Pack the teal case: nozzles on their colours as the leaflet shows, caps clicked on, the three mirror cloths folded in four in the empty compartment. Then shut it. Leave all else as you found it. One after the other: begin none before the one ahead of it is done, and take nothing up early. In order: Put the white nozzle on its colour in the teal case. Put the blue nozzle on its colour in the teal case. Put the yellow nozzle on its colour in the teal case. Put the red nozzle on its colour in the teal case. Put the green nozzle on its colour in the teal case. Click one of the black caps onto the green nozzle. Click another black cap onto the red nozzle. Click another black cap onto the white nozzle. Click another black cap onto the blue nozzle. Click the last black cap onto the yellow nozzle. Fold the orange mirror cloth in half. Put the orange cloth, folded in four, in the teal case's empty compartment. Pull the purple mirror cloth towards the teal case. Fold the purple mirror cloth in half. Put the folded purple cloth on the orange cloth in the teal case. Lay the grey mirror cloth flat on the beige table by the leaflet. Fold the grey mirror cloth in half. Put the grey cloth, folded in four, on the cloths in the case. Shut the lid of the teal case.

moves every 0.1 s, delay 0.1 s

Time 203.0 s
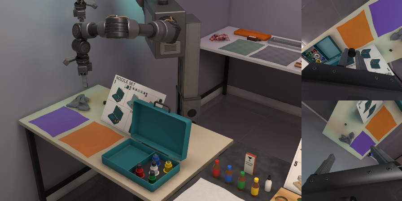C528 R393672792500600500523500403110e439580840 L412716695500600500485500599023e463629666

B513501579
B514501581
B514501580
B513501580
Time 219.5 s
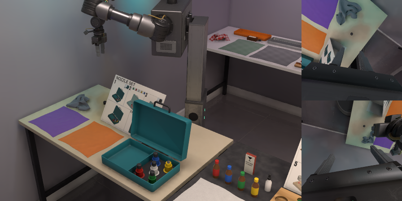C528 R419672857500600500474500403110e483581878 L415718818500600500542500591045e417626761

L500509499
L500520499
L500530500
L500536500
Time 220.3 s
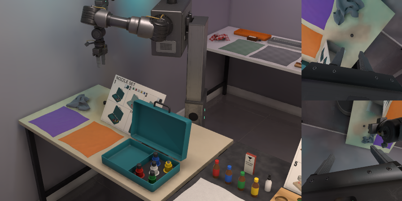C528 R419672857500600500474500403110e483581878 L415739817500600499542501591045e413642764

L501546499e499531507
L501544499
L500545500501499500500
L500545500
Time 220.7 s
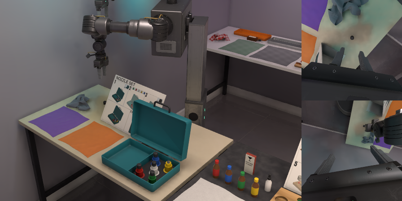C528 R419672857500600500474500403110e483581878 L415761817500600499542500591045e413659767

L500545499
L500544499500500501500
L500539500
L501532501
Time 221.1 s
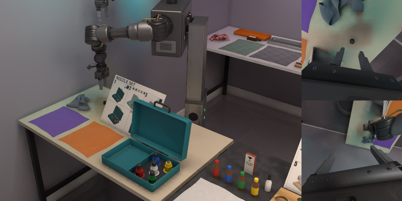C528 R419672857500600500474500403110e483581878 L415778817501600500541500591045e415671769

L500524500e506525500
L500517500
L500509499
L500503499
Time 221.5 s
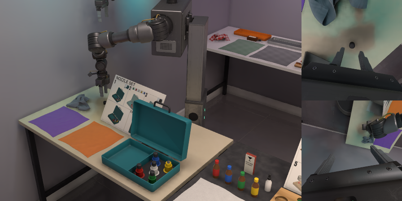C528 R419672857500600500474500403110e482580878 L415790817500600500541500591045e417681770

L500500500
hold
hold
hold
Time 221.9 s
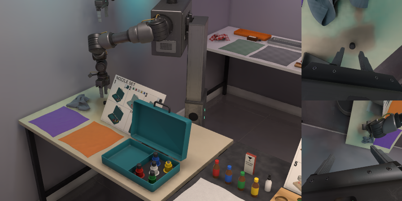C528 R419672857500600500474500403110e482580878 L415790817500600500541500591045e418682770

L500504500500500500492
L501510500
L502517501
L501521502
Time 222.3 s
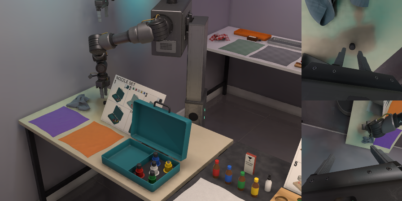C528 R419672857500600500474500403110e482580878 L415793817500600500541500591037e418683770

L501523502
L501523501e509523501
L500517500
L500511499
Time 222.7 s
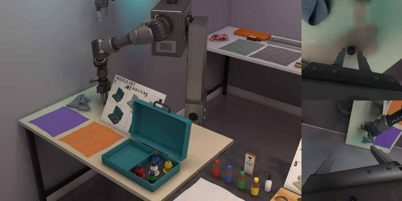C528 R419672857500600500474500403110e482580878 L416803818500600500541500591037e422691772

hold
hold
hold
hold
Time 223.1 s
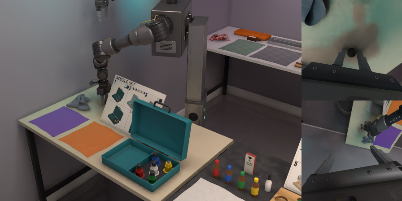C528 R419672857500600500474500403110e483581878 L416805817500600500541500591037e423694773

L500500500500500500464
hold
hold
hold
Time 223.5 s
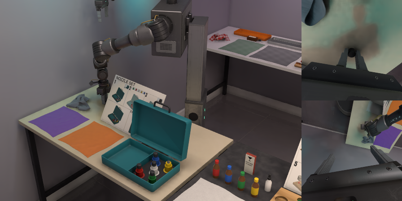C528 R419672857500600500474500403110e483581878 L416805817500600500541500591023e423694773

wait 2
L500489500
L500478500
L499466499
L500460499
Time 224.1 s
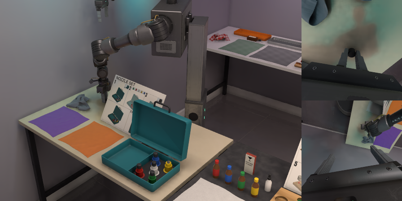C528 R419672857500600500474500403110e483581878 L416800818500600500541500591023e421691771

L500454500
L500450500
L501449500
L501448500
